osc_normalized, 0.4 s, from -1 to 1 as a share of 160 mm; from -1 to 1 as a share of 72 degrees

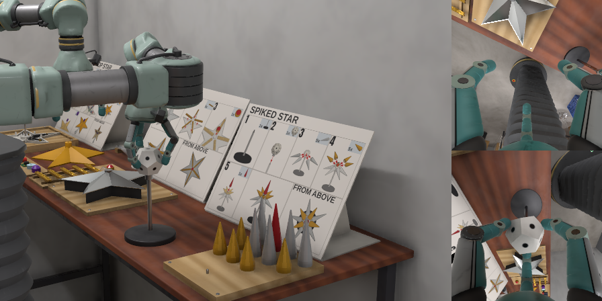R 515 -88 174, 1 0 -100, -66 76 0, 59, tips 0 -39 147, 31 18 147, -34 20 147. L 489 160 252, 0 0 -100, 71 -70 0, 113, tips 0 65 146, 56 -32 147, -56 -32 147. Base. Camera -464 -1342 595, 68 69 -25, 72 -70 0

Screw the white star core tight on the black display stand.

[0.000, 0.017, -0.006, 0.003, 0.003, -0.621, 0.38, 0.000, 0.000, 0.000, 0.000, 0.000, 0.000, 0.000, 0.000, 0.000, 0.000, 0.000, 0.000, 0.000, 0.000, 0.000, -0.60, 0.000, 0.000, 0.000, 0.000, 0.000, 0.000, 0.000, 0.000, 0.000, 0.000, 0.000, 0.000]
